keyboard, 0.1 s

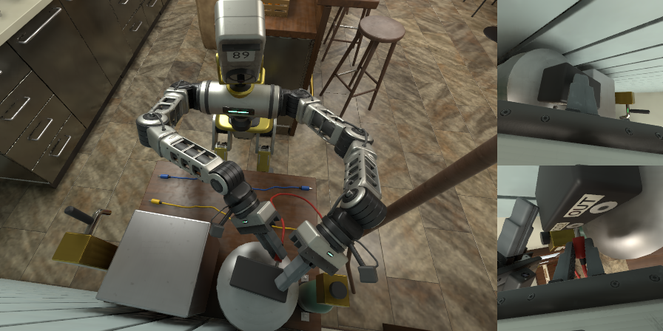R 74 551 96, 56 50 -66, -55 82 15, 16. L 73 496 32, -68 47 -56, -68 -69 26, 0. Base. Camera 838, 1 86 51, 100 -1 0

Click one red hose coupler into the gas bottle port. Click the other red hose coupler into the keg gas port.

R> s2 x16
